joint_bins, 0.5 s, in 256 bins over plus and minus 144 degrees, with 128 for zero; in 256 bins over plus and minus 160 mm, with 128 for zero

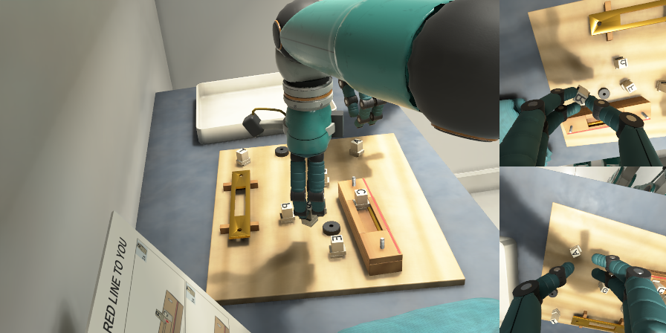R joints 137 82 -100 123 -72 78 131, 431 -209 103, 0 0 -100, -41 91 0, 24, tips 0 -21 146, 12 21 147, -12 20 146. L joints 135 49 -95 95 -71 79 -25, 511 46 99, 2 2 -100, -12 -99 -2, 7, tips 0 11 145, 12 -15 148, -12 -10 145. Torso joints 365. Base. Camera 485 659 526, 15 -85 -51, -99 -10 -11

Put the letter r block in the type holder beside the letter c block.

128 128 128 128 128 128 128 48 128 128 128 128 128 128 128 128 128 130 124 131 138 126 127 109 0 128 128 128 128 128 128 128 128 128 127 128 128 128
